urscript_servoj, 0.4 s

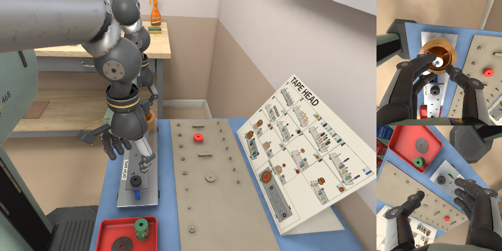R joints 136 39 -117 128 -71 29 41, 416 -173 190, 1 0 -100, -70 71 0, 61, tips 0 -40 145, 23 39 146, 0 39 147, -23 39 146. L joints 125 35 -118 127 -67 18 -1, 423 150 118, 0 -1 -100, 100 1 0, 32, tips 0 22 145, 23 -15 146, 0 -28 147, -23 -14 147. Torso joints 712. Base. Camera 476 -539 583, 14 77 -63, 99 -12 7
servoj([2.3711, 0.6723, -2.0422, 2.2358, -1.2390, 0.5056, 0.7220]) # right
rq_move(131) # right
set_thumb([0.000, -0.040, 0.145]) # right
set_index([0.023, 0.039, 0.146]) # right
set_middle([0.000, 0.039, 0.147]) # right
set_ring([-0.023, 0.039, 0.146]) # right
servoj([2.1733, 0.6034, -2.0582, 2.2137, -1.1718, 0.3165, -0.0110]) # left
rq_move(191) # left
set_thumb([0.000, 0.022, 0.145]) # left
set_index([0.023, -0.015, 0.146]) # left
set_middle([0.000, -0.028, 0.147]) # left
set_ring([-0.023, -0.014, 0.147]) # left
set_torso([0.712])
set_base([0.000, 0.000, 0.0000])

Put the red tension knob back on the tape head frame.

set_middle([0.000, 0.040, 0.147]) # right
set_ring([-0.023, 0.039, 0.147]) # right
servoj([2.1818, 0.6044, -2.0505, 2.2184, -1.1769, 0.3206, -0.0059]) # left
rq_move(192) # left
set_thumb([0.000, 0.021, 0.145]) # left
set_index([0.023, -0.015, 0.147]) # left
set_middle([0.000, -0.027, 0.147]) # left
set_ring([-0.023, -0.015, 0.147]) # left
set_base([0.000, 0.000, -0.0003])
